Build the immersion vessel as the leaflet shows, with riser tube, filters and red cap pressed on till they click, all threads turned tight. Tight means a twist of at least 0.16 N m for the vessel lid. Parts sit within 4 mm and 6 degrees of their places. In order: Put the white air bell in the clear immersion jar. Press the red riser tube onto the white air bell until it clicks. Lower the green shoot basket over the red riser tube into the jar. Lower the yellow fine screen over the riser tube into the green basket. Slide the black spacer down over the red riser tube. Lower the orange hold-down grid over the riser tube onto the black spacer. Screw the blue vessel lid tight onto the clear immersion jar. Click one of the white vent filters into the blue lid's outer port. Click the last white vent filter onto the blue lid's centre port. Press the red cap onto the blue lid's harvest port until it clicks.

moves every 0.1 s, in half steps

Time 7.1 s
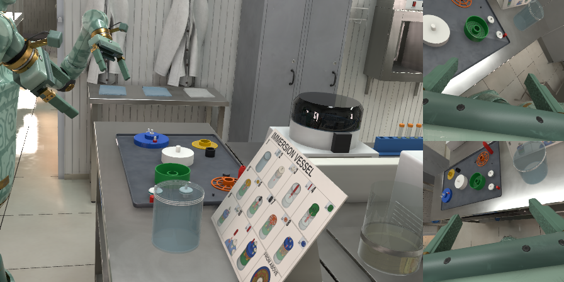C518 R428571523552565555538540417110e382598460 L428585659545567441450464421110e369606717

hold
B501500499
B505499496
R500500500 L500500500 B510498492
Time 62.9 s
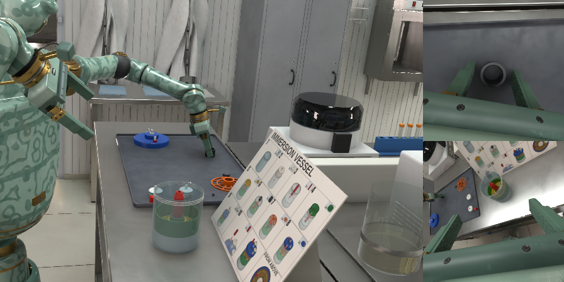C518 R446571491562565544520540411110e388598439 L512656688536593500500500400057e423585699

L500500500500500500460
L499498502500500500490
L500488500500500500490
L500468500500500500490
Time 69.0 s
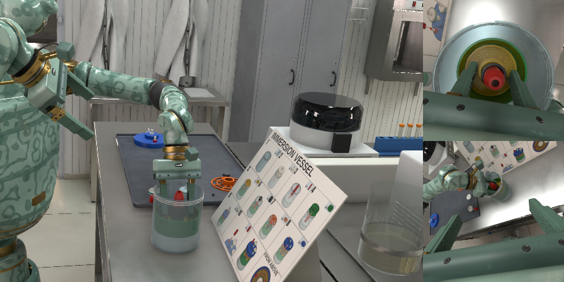C518 R446571491562565544520540411110e388598439 L491640530510593465404500473052e471589620

hold
L499482502
L499458502
L500432500
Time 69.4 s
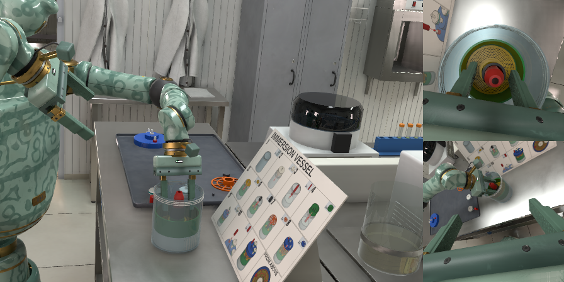C518 R446571491562565544520540411110e388598439 L491636530510593465404500473052e471587620

L500412500
L502412507500498500500
L507424521500496500500
L515452544500492500500
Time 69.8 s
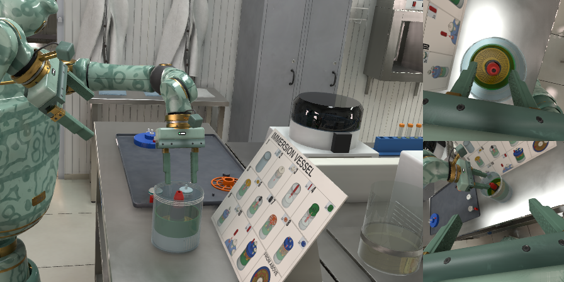C518 R446571491562565544520540411110e388598439 L492618532511593465404500472052e471577621

L524480569498486499500
L531500590496482499500
L536508600496480499500
L538512602496480499500
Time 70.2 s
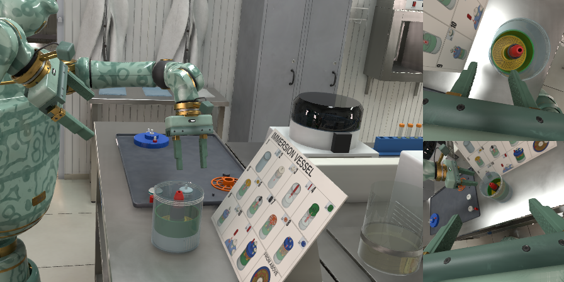C518 R446571491562565544520540411110e388598439 L498617549516592464408500460052e471577638

L538512602498478499500
L537510604498478499500
L537510604498480499500
L537512604496480499500
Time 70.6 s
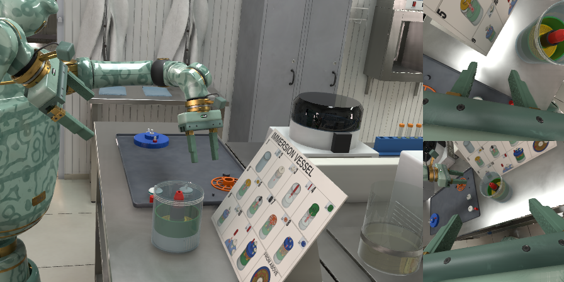C518 R446571491562565544520540411110e388598439 L507619572522591465416500446052e466580656

L536512602497480497500
L537512604499478498500
L537510604499478498500
L538510602499478498500
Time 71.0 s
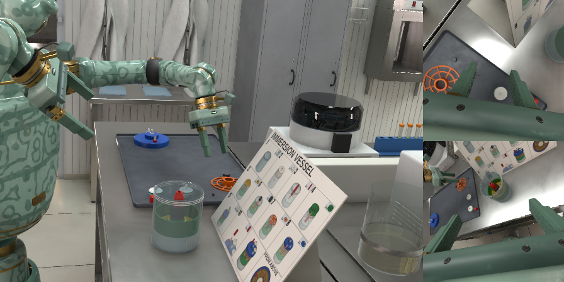C518 R446571491562565544520540411110e388598439 L515622594529590467425500434052e458582671

L538512602499480498500
L534520599499478498500
L534534593497476497500
L528554577497476495500
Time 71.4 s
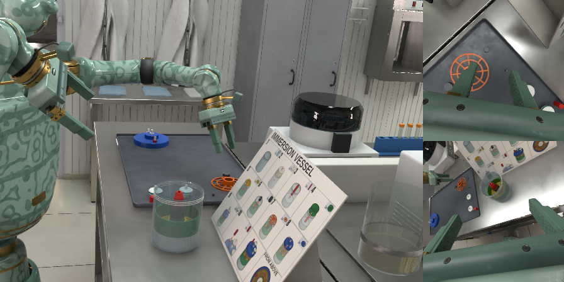C518 R446571491562565544520540411110e388598439 L522626615536589471437500423052e451585680

L521570558499476496500
L512576537499478498500
L505570518499484498500
L500550506499490498500
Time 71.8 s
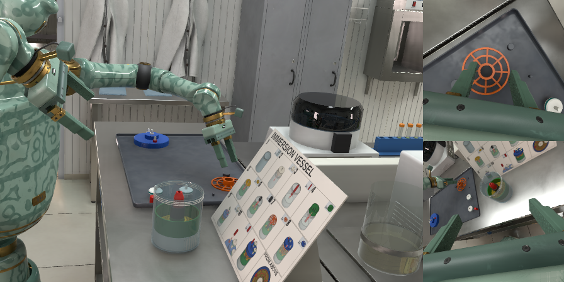C518 R446571491562565544520540411110e388598439 L526642624542588476450500414052e447590683

L499522502
hold
hold
hold
L501516504500498500500
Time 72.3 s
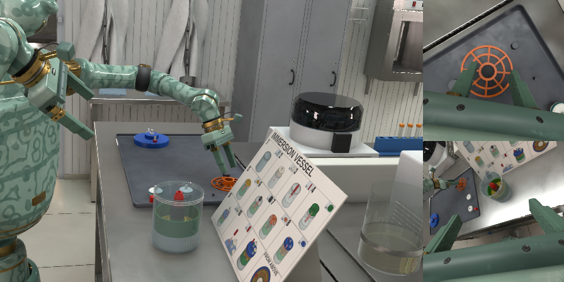C518 R446571491562565544520540411110e388598439 L526645624543587476451500413052e447591683

L504532507
L504538507500498500500
L503532505
L499528502
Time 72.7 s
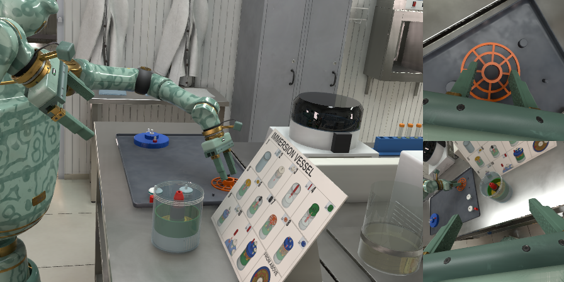C518 R446571491562565544520540411110e388598439 L527652625543587477452500412052e447594683

L498522499
L498514499
hold
hold
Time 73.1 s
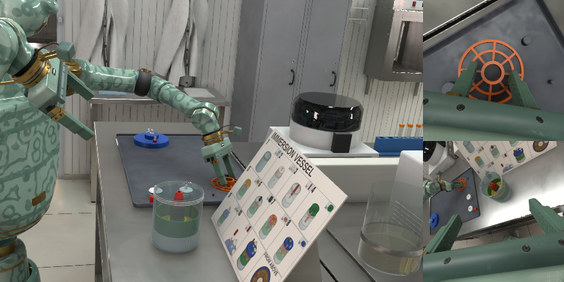C518 R446571491562565544520540411110e388598439 L527655625543587477452500412052e447595682

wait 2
L500498500500500500460
L500498500500500500460
L498500499500500500462
hold
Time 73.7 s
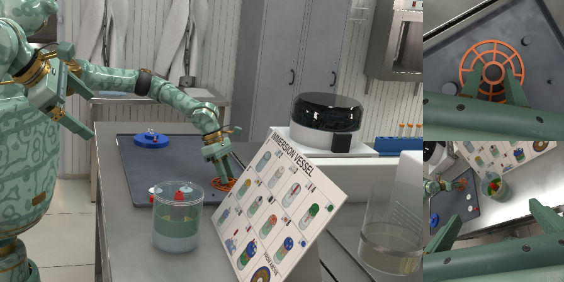C518 R446571491562565544520540411110e388598439 L527655625543587477452500412034e447595682

L499496502
L499478502
L500454500500502500500
L497430497500510500500
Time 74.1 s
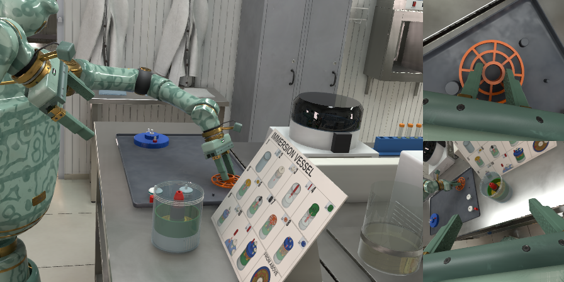C518 R446571491562565544520540411110e388598439 L527651625543587477452500412034e447593683

L494412492500518500500
L490402485500522500500
L484398477500526500500
L474406461500528500500
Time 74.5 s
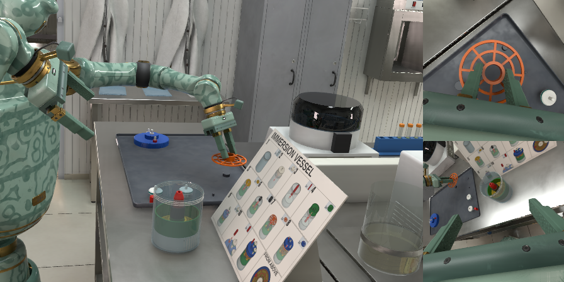C518 R446571491562565544520540411110e388598439 L525631622539587470439500421034e447587684

L463416446500530500500e511468491
L453436431499530502500
L446458420499528502500
L440480410500528500500
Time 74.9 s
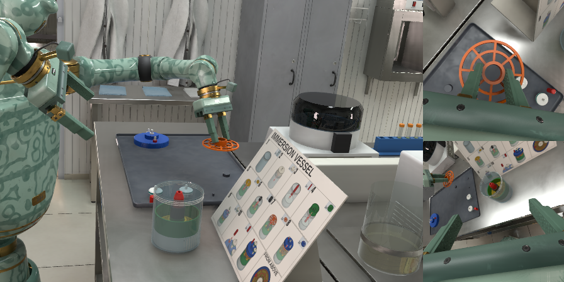C518 R446571491562565544520540411110e388598439 L515617608532587463423500436034e450582681

L443492407500526500500
L451498403499524502500
L458500399499522502500
L467500395498522499500
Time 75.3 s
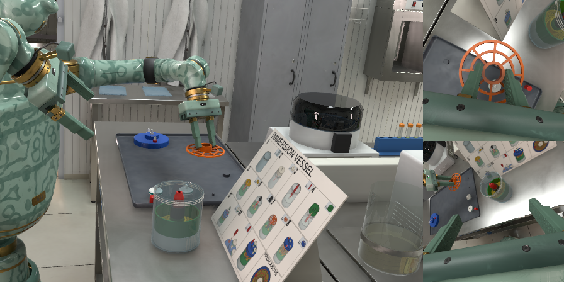C518 R446571491562565543520540411110e388598439 L505616588524588458413500451034e457582672

L474500395498524499500
L480498395500524500500
L486498396500522500500
L492498410499518498500
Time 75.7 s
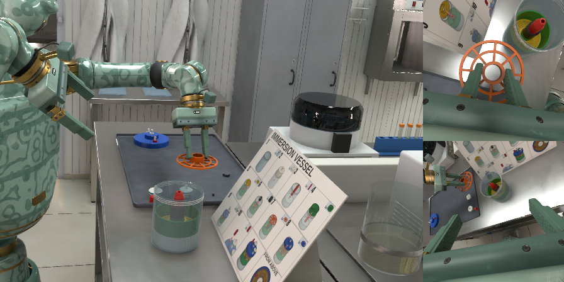C518 R446571491562565543520540411110e388597439 L500616565516588455406500466034e466582656

L497500431498514499500
L498498462498508499500
L499498489
hold
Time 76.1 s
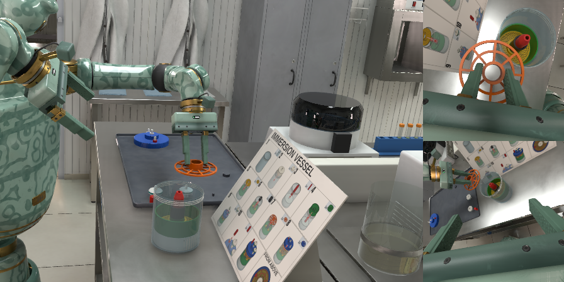C518 R446571491562565543520540411110e388598439 L500616555513587453404500473034e469582648

L499500502500500500500
L499500498
L491500474
L481498449
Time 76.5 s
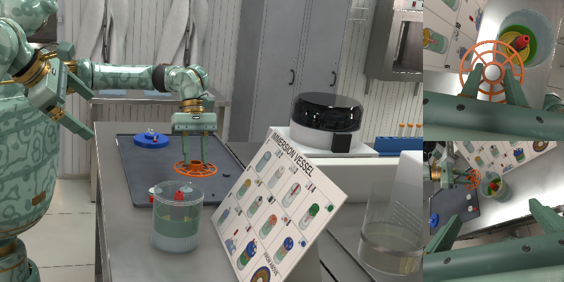C518 R446571491562565543520540411110e388598439 L499616553513587453404500473034e469582646

L472498423
L467498410
L470500417
L476504437
